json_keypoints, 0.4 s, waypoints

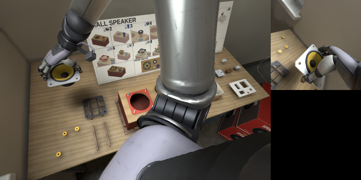R 438 -113 236, 0 2 -100, 56 83 2, 81, tips 13 -11 102, 18 96 99, 4 96 101, -11 96 99. Base. Camera 104 9 630, 23 -47 -85, -82 -56 9
{"arm": {"points": [438.5, -115.2, 356.2, 409.7, -154.2, 235.5, 466.2, -70.9, 237.1], "thumb": [13.1, -11.2, 102.0], "index": [17.7, 96.4, 99.5], "middle": [3.7, 95.6, 100.7], "ring": [-10.7, 95.5, 99.0]}, "base": [0.0, 0.0, 0.000]}

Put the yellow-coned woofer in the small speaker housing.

{"arm": {"points": [438.6, -114.3, 357.4, 410.3, -152.9, 236.7, 466.1, -70.6, 238.3], "thumb": [12.1, 13.8, 105.0], "index": [17.4, 81.8, 104.1], "middle": [3.2, 89.0, 101.8], "ring": [-10.4, 88.8, 101.0]}, "base": [-41.8, -20.7, 0.000]}
